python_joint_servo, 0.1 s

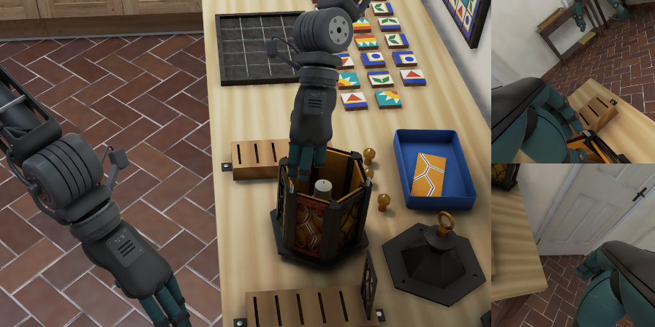R joints -45 15 0 119 13 -35 -4, 265 -260 1005, 1 0 -100, 98 17 1, 96, tips 15 -12 123, 21 106 124, 4 106 125, -13 107 122. L joints -1 51 -74 117 160 33 -131, 201 82 999, 5 -7 -100, -67 74 -8, 20, tips 15 -29 124, 24 -64 126, 6 -64 125, -10 -40 66. Torso joints 701. Base. Camera 733 -499 1752, -55 47 -69, 65 76 0
right.servo_j([-0.792, 0.253, -0.002, 2.076, 0.232, -0.618, -0.074])
right.gripper.move(0.096)
right.move_thumb(0.015, -0.012, 0.123)
right.move_index(0.021, 0.106, 0.124)
right.move_middle(0.004, 0.106, 0.125)
right.move_ring(-0.013, 0.107, 0.122)
left.servo_j([-0.014, 0.894, -1.291, 2.042, 2.794, 0.573, -2.281])
left.gripper.move(0.020)
left.move_thumb(0.015, -0.029, 0.124)
left.move_index(0.024, -0.064, 0.126)
left.move_middle(0.006, -0.064, 0.125)
left.move_ring(-0.010, -0.040, 0.066)
torso.move(0.701)
base.move(0.000, 0.000, 0.000)

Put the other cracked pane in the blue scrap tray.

right.servo_j([-0.792, 0.254, -0.002, 2.076, 0.233, -0.618, -0.074])
left.servo_j([0.217, 0.927, -1.511, 2.036, 2.853, 0.527, -2.277])
left.move_index(0.023, -0.064, 0.125)
left.move_middle(0.006, -0.065, 0.125)
